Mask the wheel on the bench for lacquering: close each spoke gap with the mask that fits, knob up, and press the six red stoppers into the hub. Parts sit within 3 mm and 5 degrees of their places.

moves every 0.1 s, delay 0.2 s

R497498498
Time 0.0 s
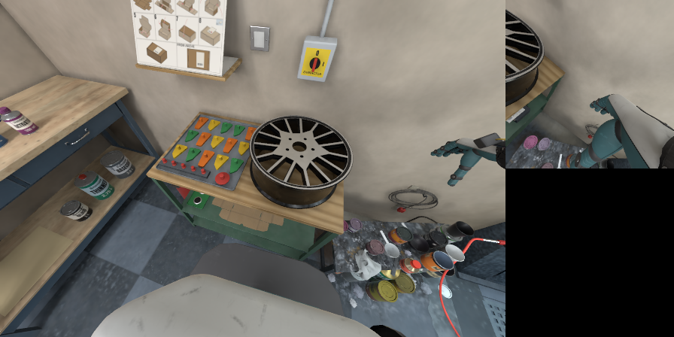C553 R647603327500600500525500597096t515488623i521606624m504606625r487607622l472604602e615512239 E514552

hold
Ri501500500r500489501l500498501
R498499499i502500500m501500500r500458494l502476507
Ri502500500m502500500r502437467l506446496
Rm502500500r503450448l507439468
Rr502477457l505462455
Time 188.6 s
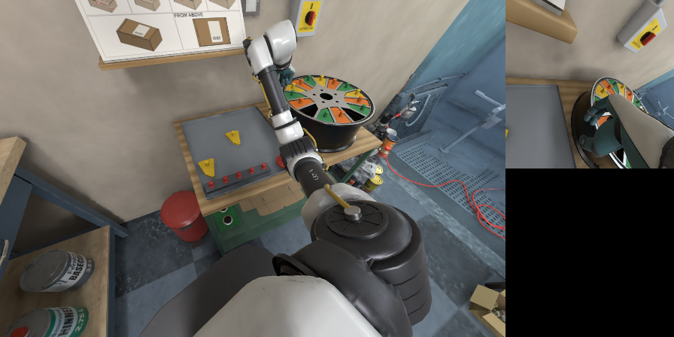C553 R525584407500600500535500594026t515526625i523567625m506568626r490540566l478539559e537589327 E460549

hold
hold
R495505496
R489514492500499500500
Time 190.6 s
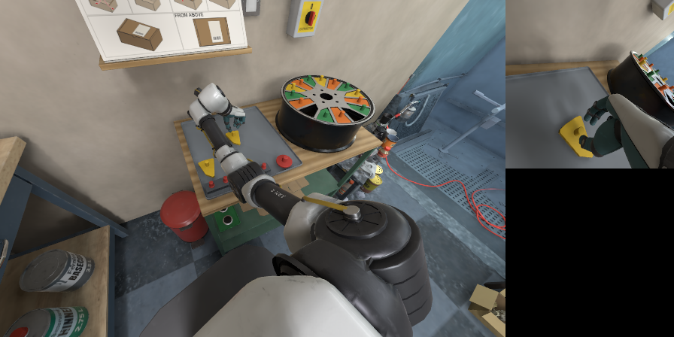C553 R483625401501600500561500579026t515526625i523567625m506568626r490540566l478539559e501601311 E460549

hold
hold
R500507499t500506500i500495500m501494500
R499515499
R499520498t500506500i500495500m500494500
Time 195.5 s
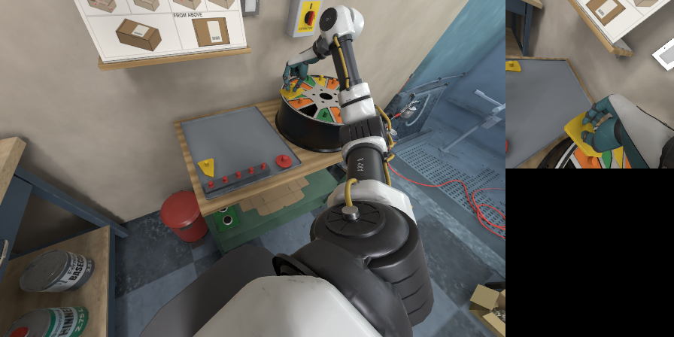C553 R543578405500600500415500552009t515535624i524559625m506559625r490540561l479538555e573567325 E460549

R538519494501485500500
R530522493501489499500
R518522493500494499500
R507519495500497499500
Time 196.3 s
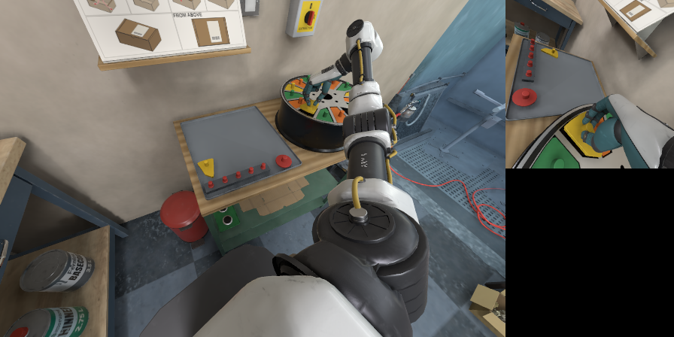C553 R564592404500600500403500523009t515535624i524559625m506559625r490540561l479538555e572564326 E460549

hold
hold
hold
R499498495
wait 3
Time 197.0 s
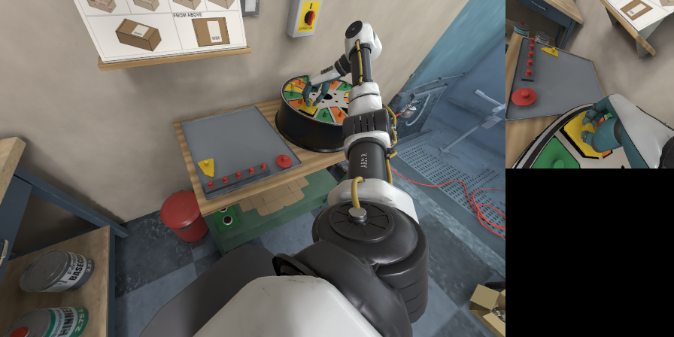C553 R564592404500600500403500523009t515535624i524559625m506559625r490540561l479538555e573564326 E460549

R501499497
R502501497500499500500
R501502497
R500502497
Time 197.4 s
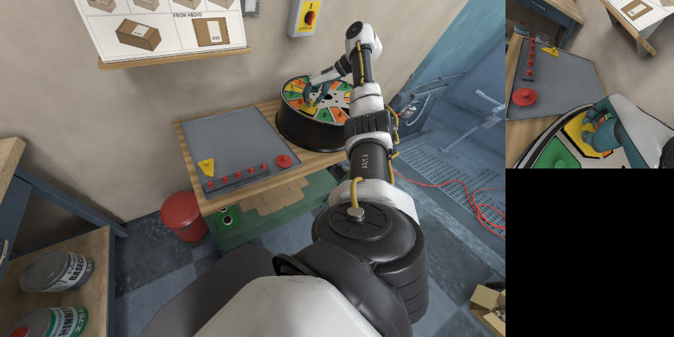C553 R565592404500600500403500523009t515535624i524559625m506559625r490540561l479538555e573564326 E460549

R499502497
R499502497
R499502497
R499503497
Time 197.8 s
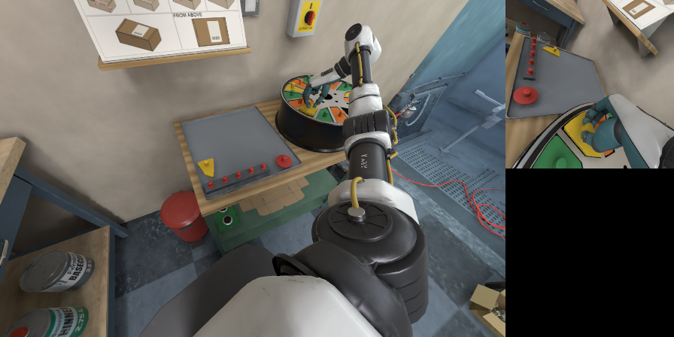C553 R565594404500600500403500523009t515535624i524559625m506559625r490540561l479538555e573564326 E460549

R500504496
R500505496
R500503497
R499500497
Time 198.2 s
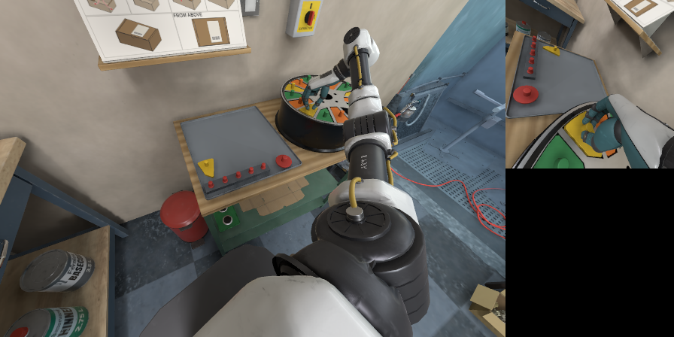C553 R565596404500600500403500523009t515535624i524559625m506559625r490540561l479538555e573565326 E460549

hold
hold
hold
Rt501506498i500497499m500497499l500499500
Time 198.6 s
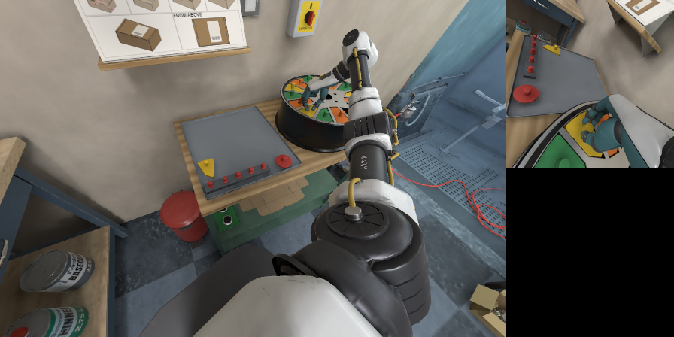C553 R564597404500600500403500523009t515535624i524559625m506559625r490540561l479538555e573565325 E460549

Rt500501500i500499500m500499500l500500499
Rt500498500i500502500m500502500l500501500
Rt500496500i500504500m500504500l500501500
Rt500492500i500509500m500508500r500500501l500500502
Rm500507500r500500502l500500503
Ri500504500m500504500
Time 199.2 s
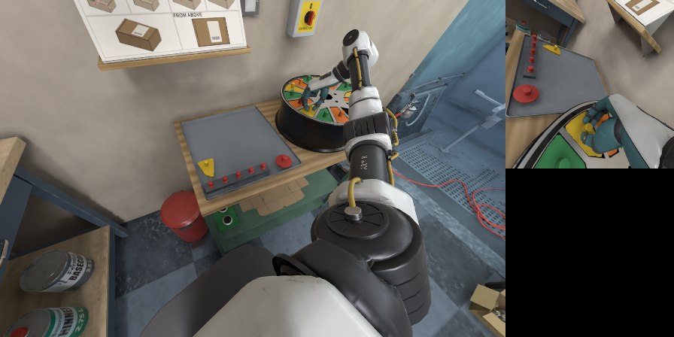C553 R565597404500600500403500523015t515532625i524562625m506562626r490540561l479539555e574565325 E460549

Rt500499500r500500502l500501503
Rr500500502l501500502
Rr500500502
hold
R500497497r500500501
R500492497
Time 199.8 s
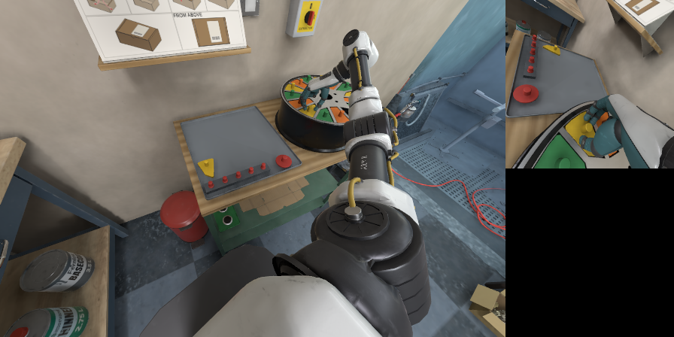C553 R565596404500600500403500523027t515526625i524568625m506568626r490540565l479539559e574565325 E460549

R499482497
R492474495
R480469493500499500500
R464473490500497500500
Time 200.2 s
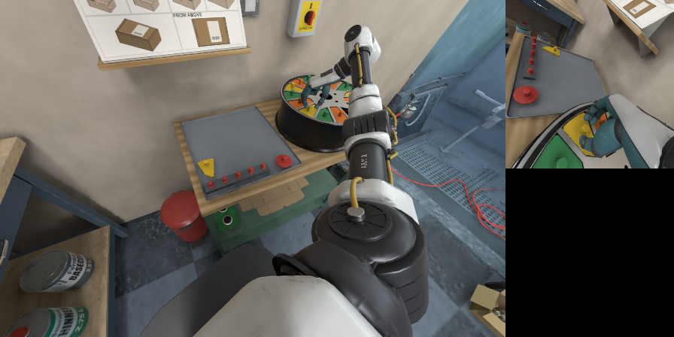C553 R564591404500600500403500523027t515526625i524568625m506568626r490540566l479539559e572564326 E460549

R449481486500496500500
R439493482500496500500
R436501478500496501500
R436507476500496501500
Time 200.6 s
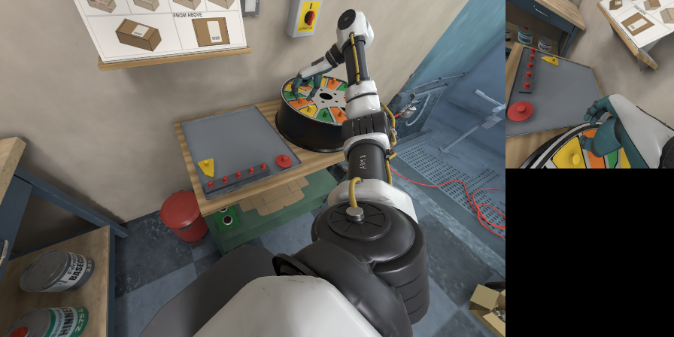C553 R547584400501600500402501518026t515526625i524568625m506568626r490540566l479539559e573567325 E460549

R437511474
R437514472500498501500
R438517470
R440520470
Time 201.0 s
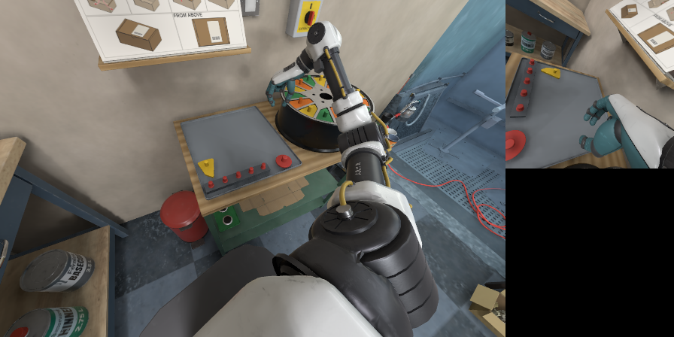C553 R525588392501600500401501515026t515526625i524568625m506568626r490540566l479539559e573572324 E460549

R441523469500499500500
R442524469
R444525468500500500500
R446527467
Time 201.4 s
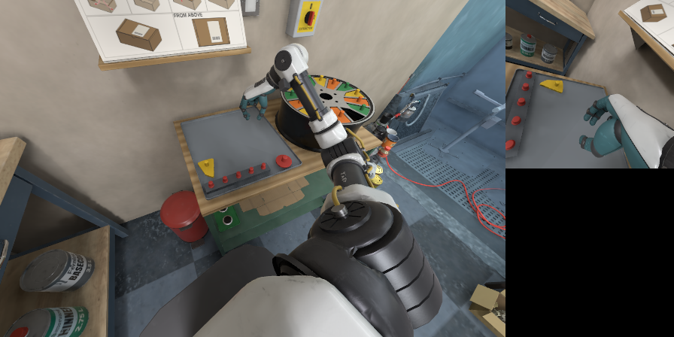C553 R499598379501600500401501513026t515526625i524568625m506568626r490540566l479539559e563588322 E460549

R448529467500501500500
R449530467500501501500
R450532468500502500500
R454532469500502500500
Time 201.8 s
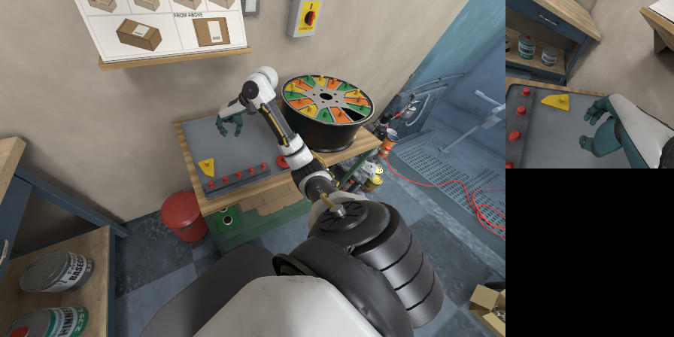C553 R481608368500600500401500514026t515526625i524568625m506568626r490540566l479539559e549602317 E460549

R460530473
R469526477501501500500
R478519484501501500500
R486511489
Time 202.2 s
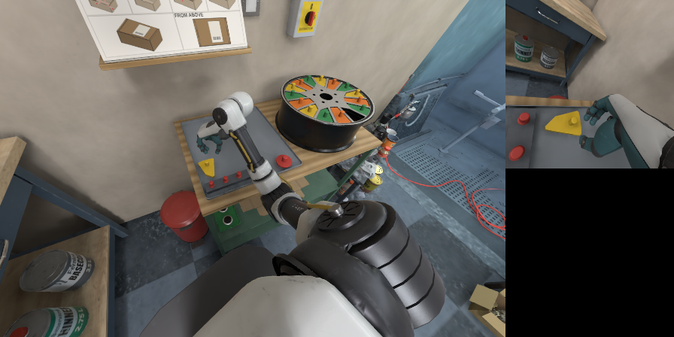C553 R464620357500600499401500516026t515526625i524568625m506568626r490540566l479539559e527616304 E460549

R493505495
R498500498500500500500
hold
hold
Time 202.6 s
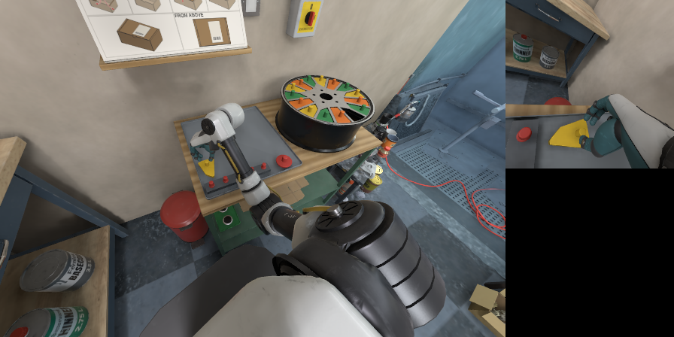C553 R459625354500600500401500517026t515526625i524568625m506568626r490540566l479539559e518620296 E460549

hold
hold
R500498500
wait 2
R500499499
hold
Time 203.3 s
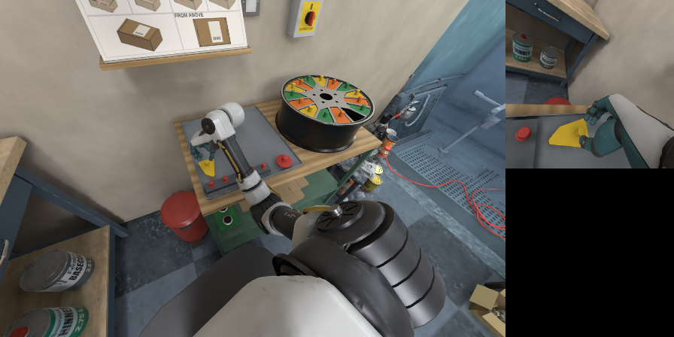C553 R460625354500600500401500517026t515526625i524568625m506568626r490540566l479539559e518620296 E460549

hold
R501507498t500506500i500495500m500494500
R502516497
R502520497t500506500i499495500m500494500
R501516498t500506500i499495500m500494500
R500509499t500505500i500495500m500499500
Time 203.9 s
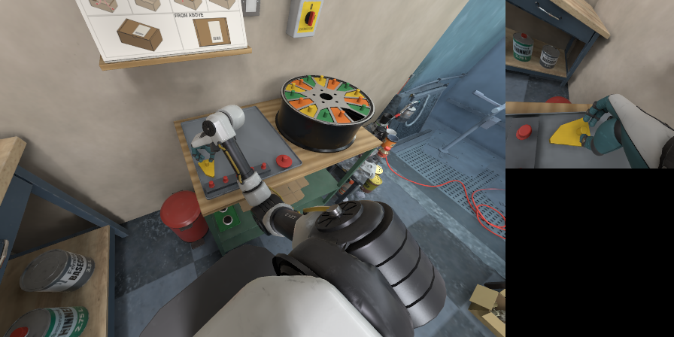C553 R460629354500600500401500517017t515531625i524564625m506562626r490540566l479539559e520621294 E460549

R499504499t500501499i500495500
Rt500504499i500499500m500497499
Rt501509497i499498498m500495498r500500499l500501499
Ri499499499r500500497l500500497
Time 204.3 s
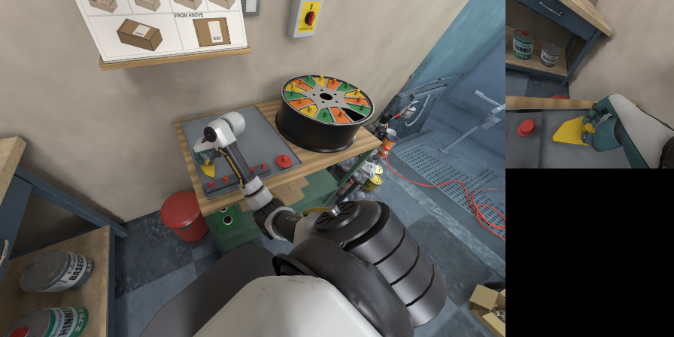C553 R460633354500600500401500517012t515534625i524560626m506560626r490540566l479539559e521622293 E460549

Rt501509497i499497499
Rm500495498r500500497l501500497
Ri499496499l501500498
hold
